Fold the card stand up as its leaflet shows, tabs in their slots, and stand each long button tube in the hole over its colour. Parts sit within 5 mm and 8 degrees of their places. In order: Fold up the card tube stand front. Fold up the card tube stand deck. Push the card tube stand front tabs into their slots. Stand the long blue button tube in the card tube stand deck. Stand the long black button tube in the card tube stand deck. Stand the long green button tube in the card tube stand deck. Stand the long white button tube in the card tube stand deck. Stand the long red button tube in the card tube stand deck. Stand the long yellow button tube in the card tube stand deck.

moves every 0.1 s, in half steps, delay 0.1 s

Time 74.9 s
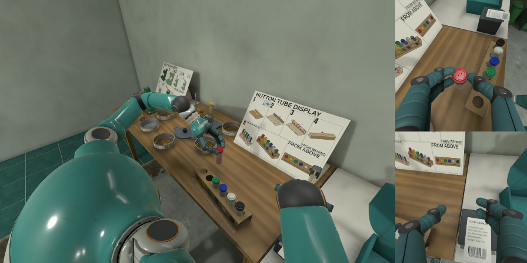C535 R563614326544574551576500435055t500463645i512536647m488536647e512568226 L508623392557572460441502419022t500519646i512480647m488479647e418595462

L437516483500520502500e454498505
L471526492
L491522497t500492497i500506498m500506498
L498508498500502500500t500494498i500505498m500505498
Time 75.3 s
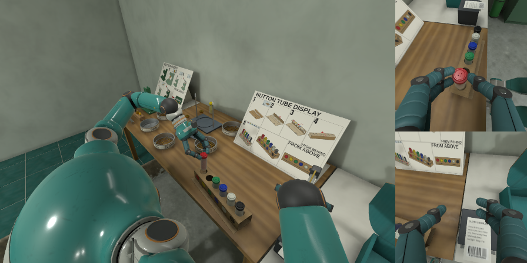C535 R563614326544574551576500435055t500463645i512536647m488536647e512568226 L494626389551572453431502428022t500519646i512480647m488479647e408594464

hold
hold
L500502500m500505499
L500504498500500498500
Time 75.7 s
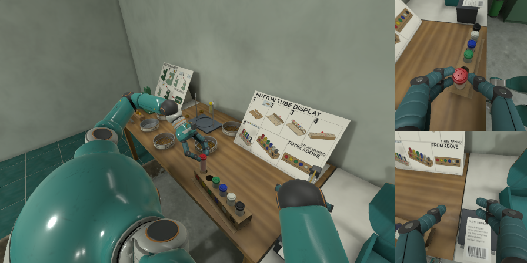C535 R563614326544574551576500435055t500463645i512536647m488536647e512568226 L494627388550572452430502429023t500520646i512480647m488479646e408595464

L500512498
L500520500
L500532500
L500542500
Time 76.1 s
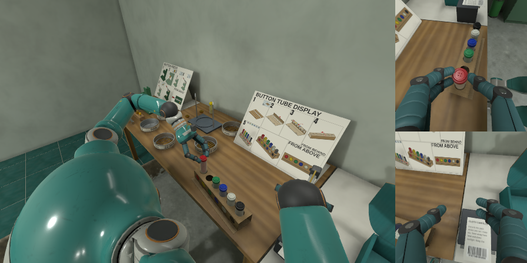C535 R563614326544574551576500435055t500463645i512536647m488536647e512568226 L494629388551571452430502429023t500520646i512480647m488479647e407596464

L500546500
L500542500
L500530500
L500516500
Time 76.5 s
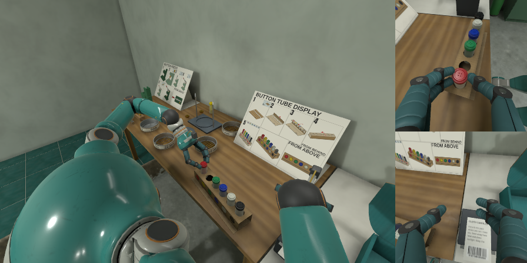C535 R563614326544574551576500435055t500463645i512536647m488536647e512568226 L494639388551571452430502429023t500520646i512480647m488479647e407601464

L500506500
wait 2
Lt500494498i500504499
L500500500t500498500i500502500m500502500
Lt500501500i500499500m500499500
L500496502t500502500i500498500m500498500
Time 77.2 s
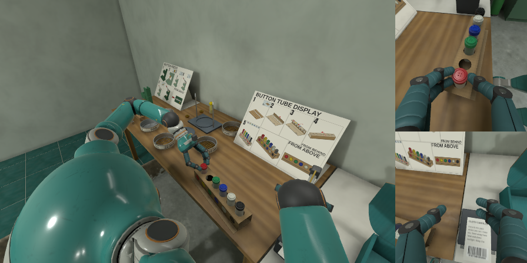C535 R563614326544574551576500435055t500463645i512536647m488536647e512568226 L494641388551571452430503429023t500520646i512480647m488479647e407602464

L500480502500498500500t500503500i500496500m500496500
L501460508500496500500t500504500i500495500m500495500
L503444530500486500500t500512500i500488500m500489500
L506434556500472498500t500514500i500487500m500489500e463450497
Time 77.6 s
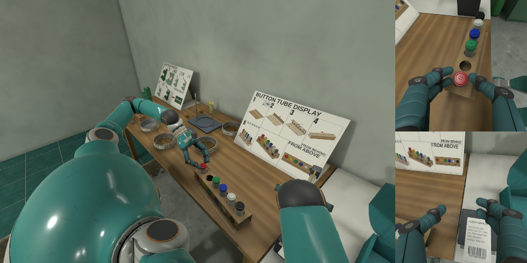C535 R563614326544574551576500435055t500463645i512536647m488536647e512568226 L494637389552571453431502428030t500523646i512477647m488475647e406600464

L509438571500464498500
L510448579498462498500
L510454581498462500500
L510454581500460500500
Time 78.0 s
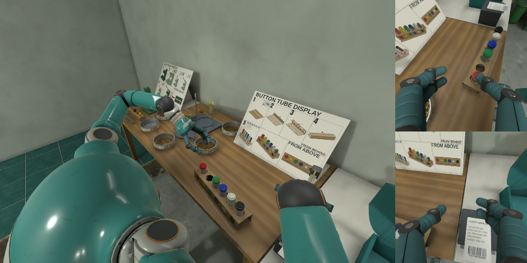C535 R563614326544574551576500435055t500463645i512536647m488536647e512568226 L496624403562571466450503413054t500536646i512465647m488465647e397591463

L512454579500460498500
L512454579500460498500
L512454579500462498500
L510456581500462498500
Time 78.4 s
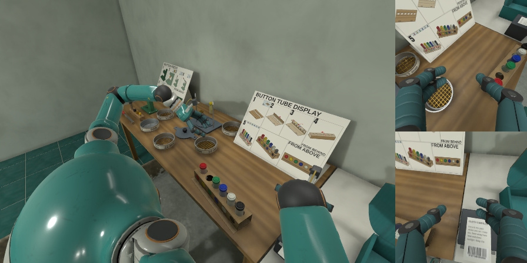C535 R563614326544574551576500435055t500463645i512536647m488536647e512568226 L499615421569571485477502403055t500537646i512464647m488465647e392586462

L512462581500460498500
L512468581498460500500
L513472583498460500500
L513478585500460498500e514492500
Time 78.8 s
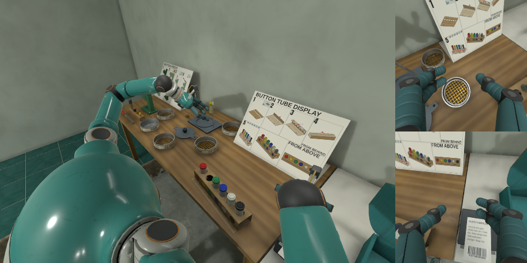C535 R563614326544574551576500435055t500463645i512536647m488536647e512568226 L501606439571570505506502400055t500537646i512464647m488465647e392584462

L513484587502460498500e516490500
L515488587500460498500e522496501
L515494589500462500500
L515498589500462500500
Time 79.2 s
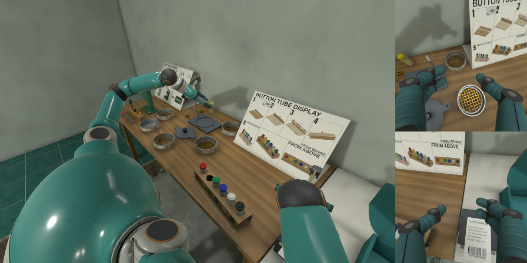C535 R563614326544574551576500435055t500463645i512536647m488536647e512568226 L504602458567570526535501406055t500537646i512464647m488465647e396582462

L514498591500460498500
L516500591500460498500
L515500589500460500500
L515500589500460500500
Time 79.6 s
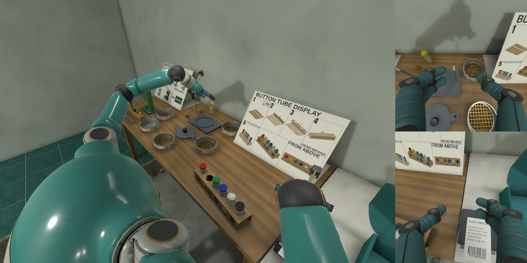C535 R563614326544574551576500435055t500463645i512536647m488536647e512568226 L507602478557570543560501420055t500537646i512464647m488465647e404584462

L516500591502460498500
L516500591502460498500
L516500591500462500500
L516504591500462500500
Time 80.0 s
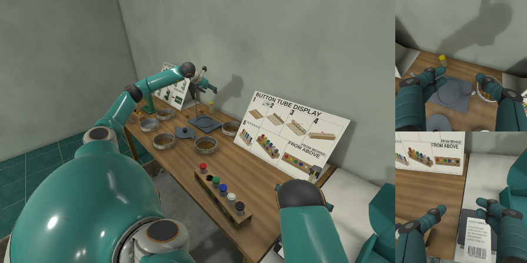C535 R563614326544574551576500435055t500463645i512536647m488536647e512568226 L511602498542570558581500441055t500537646i512464647m488465647e415585462

L516518593500464498500
L512538595500468498500
L507564586502476500500
L503584570502488500500
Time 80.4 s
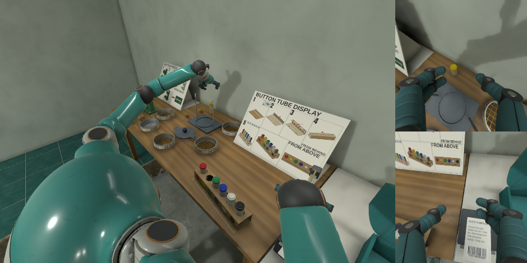C535 R563614326544574551576500435055t500463645i512536647m488536647e512568226 L513606519526570566593499464055t500537646i512464647m488465647e430586458

L499596559502496500500
L496594551
L496576537
L498550525
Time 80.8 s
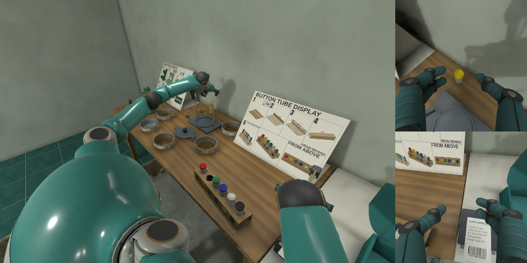C535 R563614326544574551576500435055t500463645i512536647m488536647e512568226 L513625532522570568595500470055t500537646i512464647m488465647e435594457

L500524512
hold
hold
hold
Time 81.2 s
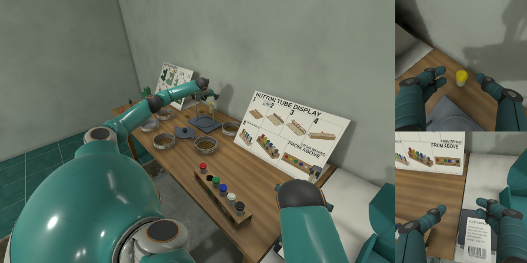C535 R563614326544574551576500435055t500463645i512536647m488536647e512568226 L513632536522569568595500470055t500537646i512464647m488465647e436597457

L503508506t500495500i500504500m500505500
L508518511i500505500
L508528513t500494500i500505500m500505500
L508530511t500494500i500505500m500506500
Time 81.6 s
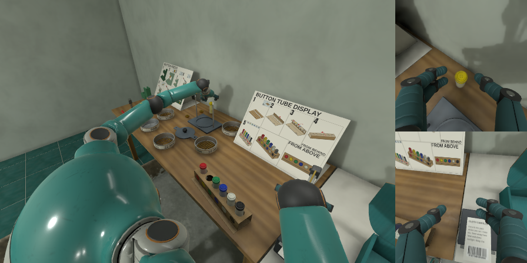C535 R563614326544574551576500435055t500463645i512536647m488536647e512568226 L514634537522569568595500470048t500533646i512467647m488468647e438598456

L505532507t500494500i500506500m500506500
L503530504t500494500m500506500
L500522502t500494500i500506500m500506500
L500514500t500494500i500506500m500506500
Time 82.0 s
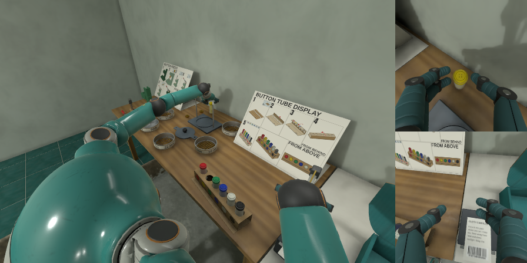C535 R563614326544574551576500435055t500463645i512536647m488536647e512568226 L514640538522569568595500470037t500527646i512472647m488474647e441601454

L500508500t500494500i500506500m500506500
L500504500t500494500i500506500m500506500
Lt500499500i500506500m500501500
L500502500i500502499
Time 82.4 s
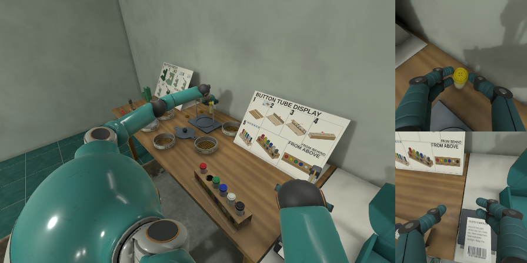C535 R563614326544574551576500435055t500463645i512536647m488536647e512568226 L514642538522569569595500470025t500521646i512479647m488479647e441602454

Lt500494498i500503499m500505498
L500498500t500490497i500504498m500507498
L500482500
L500460498t500492497
L497428492
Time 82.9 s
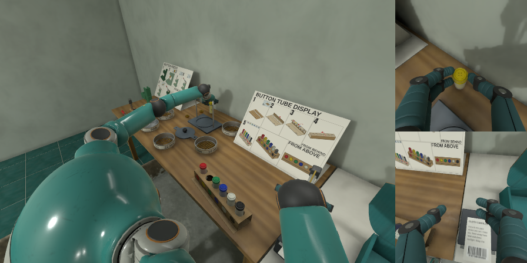C535 R563614326544574551576500435055t500463645i512536647m488536647e512568226 L514641538522569568595500470023t500520646i512480647m488479647e441601454

L493404483i500505499m500507498
L490394471
L485398458500502500500
L481412440500508500500t500492497i500506498m500508497
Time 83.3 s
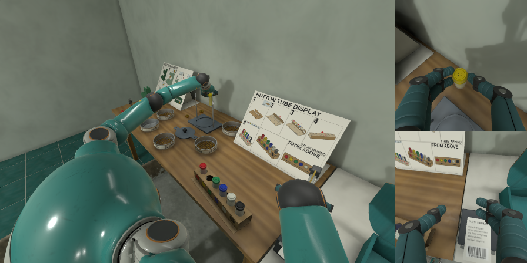C535 R563614326544574551576500435055t500463645i512536647m488536647e512568226 L513623535522569569595500470023t500519645i512479647m488479647e438593456

L474430423500514500500t500491497i500507498m500509497
L468452410500518500500
L467468402498520500500
L470478397498524502500
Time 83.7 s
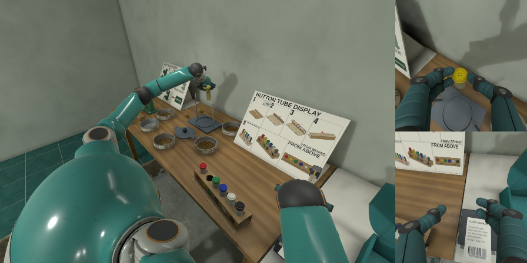C535 R563614326544574551576500435055t500463645i512536647m488536647e512568226 L509608522527569567593500463023t500519645i512480647m488480647e423587461

L472484393500528502500
L476492392500532500500
L482496395498536500500
L489502401498540502500
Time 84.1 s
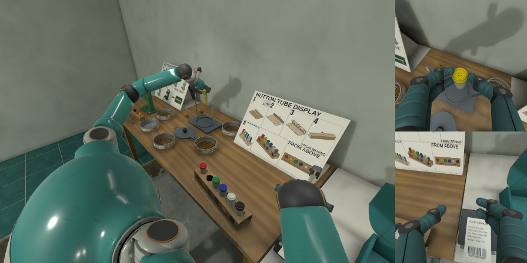C535 R563614326544574551576500435055t500463645i512536647m488536647e512568226 L502603496541569560583501444022t500519645i512480647m488480647e407585462

L494508406498540502500
L497510411500540502500e461494498
L497512415500540502500e465494497
L500510417498540500500e467496497
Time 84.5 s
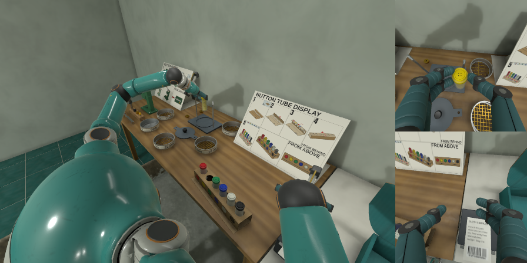C535 R563614326544574551576500435055t500463645i512536647m488536647e512568226 L500604475555569546563502422022t500519645i512480647m488480647e398583462

L500512419498540500500e475496496
L500510419500540502500
L498510419500540502500
L498512419500538502500
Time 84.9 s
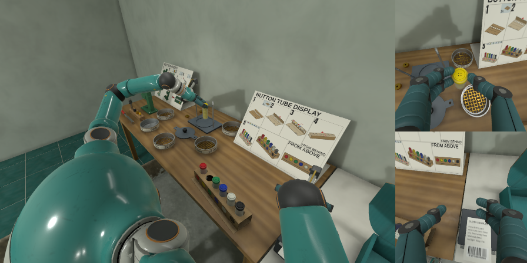C535 R563614326544574551576500435055t500463645i512536647m488536647e512568226 L500606457566570528538502407022t500519645i512480647m488480647e392582461

L500510419500538500500
L500510417500540500500
L500512419500540502500
L500510419500540502500
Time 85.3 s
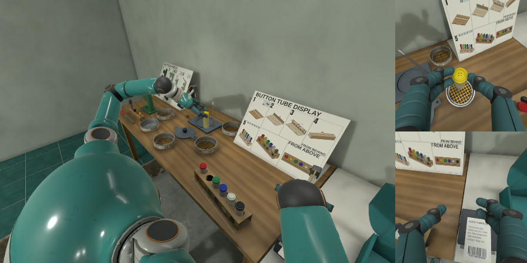C535 R563614326544574551576500435055t500463645i512536647m488536647e512568226 L500609439571570509510502401022t500519645i512480647m488480647e391583461

L500510419500540502500
L500512417500538502500e523502503
L502512417500538500500
L501512415500540500500
